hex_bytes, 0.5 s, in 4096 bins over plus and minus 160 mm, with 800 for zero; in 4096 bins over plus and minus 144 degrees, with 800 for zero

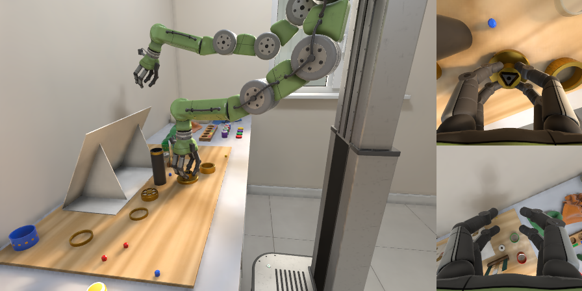R -375 101 1215, -46 84 28, 52 0 85, 37, tips 18 -26 147, 18 26 147, -18 26 147, -18 -26 147. L -132 422 843, 0 100 0, 68 0 73, 17, tips 19 16 146, 18 -18 146, -18 -17 146, -18 16 146. Base. Camera 1260, -1 34 94, 100 2 0

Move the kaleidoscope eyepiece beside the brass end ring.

48D7E17DB81D794684E628008917EC80075B7E680075B7E68008A57E68047F67FD800800800D188179448937F36358E57F36398E57F39BC8E1800800800
